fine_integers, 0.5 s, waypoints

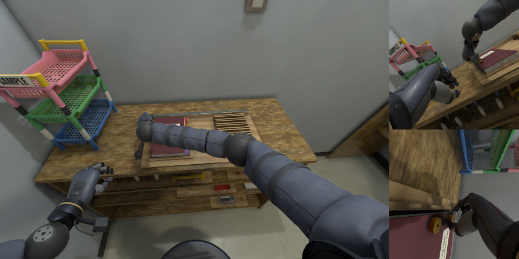R 659 110 60, 55 -42 -72, 62 79 1, 10, tips 14 29 124, 18 62 125, 6 45 63, -10 42 56, -22 42 51. L 405 248 102, 55 -14 -82, -83 4 -56, 8, tips 15 -35 124, 21 -58 126, 4 -58 125, -12 -59 122, -28 -61 109. Base. Head -8 48. Camera 127 -9 614, 66 -9 -75, -13 -99 0
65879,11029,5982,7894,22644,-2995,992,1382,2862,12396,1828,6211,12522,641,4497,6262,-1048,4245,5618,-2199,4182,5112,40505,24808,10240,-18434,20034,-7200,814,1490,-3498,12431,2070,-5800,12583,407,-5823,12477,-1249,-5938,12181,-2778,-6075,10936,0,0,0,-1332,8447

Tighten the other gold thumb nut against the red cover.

65911,11018,5970,7893,22647,-2996,0,1816,4197,11990,1862,4967,12104,639,4500,6254,-984,4229,5618,-2138,4125,5166,40558,24749,10230,-18434,20039,-7183,810,1480,-3544,12418,2095,-5711,12503,409,-5812,12521,-1247,-5999,12170,-2772,-6071,10937,3,0,-4,-1319,8422
